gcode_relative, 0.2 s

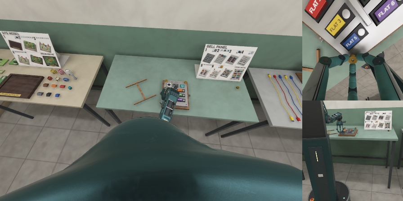R 489 -171 912, 0 0 -100, -100 -6 0, 22, tips 0 -19 151, 17 10 153, -16 9 152. Base. Head -7 62. Camera 94 -7 1707, 47 -5 -88, -12 -99 0

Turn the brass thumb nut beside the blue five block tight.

G91 G1 X-0.2 Y0.4 Z1.6 A0.0 B0.0 C0.0 S25.4
M100 (thumb) 0.0 -4.9 0.1
M100 (index) 2.8 2.4 0.3
M100 (middle) -3.6 2.2 -0.1
